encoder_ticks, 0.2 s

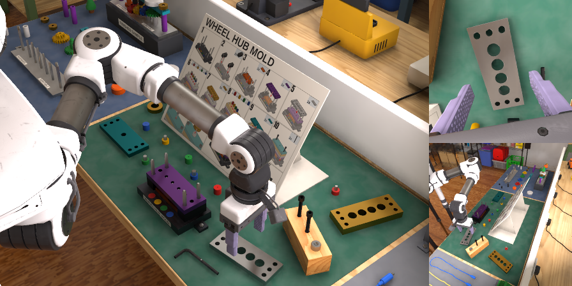R joints -48 103 94 128 82 80 0, 602 -101 944, 0 1 -100, -98 -19 0, 74. Torso joints 673. Base. Camera 55 -709 1861, 47 61 -64, 79 -61 0
1501,3220,3117,3508,2981,2953,2051,74,673,0,0,2048

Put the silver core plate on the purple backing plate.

1504,3212,3131,3510,2998,2943,2046,74,673,0,0,2048
